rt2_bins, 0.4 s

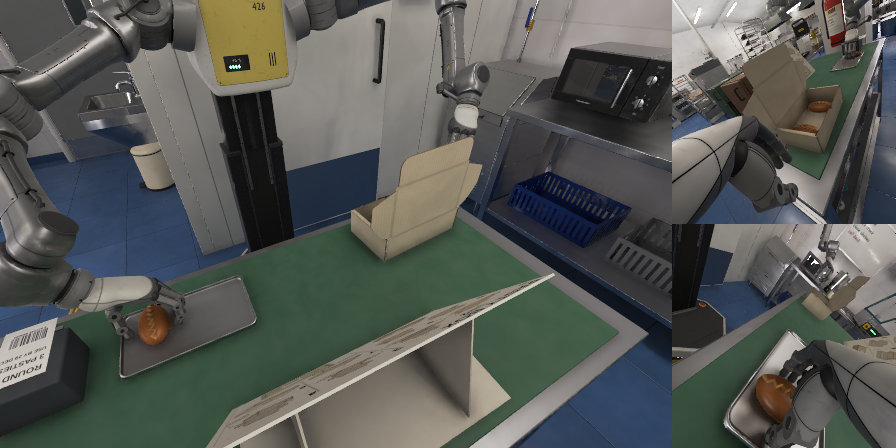R 608 -409 888, 8 2 -100, -5 100 1, 70, tips 11 6 134, 25 93 135, 7 93 135, -11 93 131. L 502 457 998, -4 -19 -98, -81 58 -8, 29, tips 15 -28 134, 25 -73 136, 6 -73 136, -11 -74 131. Base. Camera 1109 -247 1420, -70 36 -62, 47 88 -2

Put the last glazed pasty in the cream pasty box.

0 128 128 129 128 128 128 91 128 129 128 128 127 128 128 128 128 128 128 128 128 128 128 128 128 128 183 128 128 128 128 128 128 128 128 128 128 128 128 128 128 128
